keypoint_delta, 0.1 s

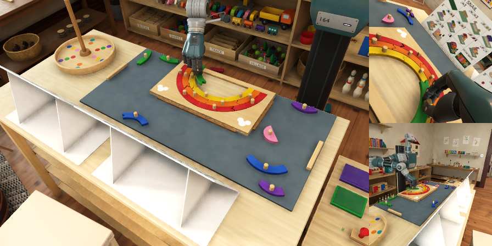R 13 704 935, 1 100 0, -21 0 -98, 6, tips 15 37 125, 24 57 126, 6 58 125, -10 41 62, -22 39 56. Base. Camera 780, -4 73 68, 100 6 0

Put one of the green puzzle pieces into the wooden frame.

R496512502503499492506499503t500504499i499497499m500498499r500500500l500500501 B500500500
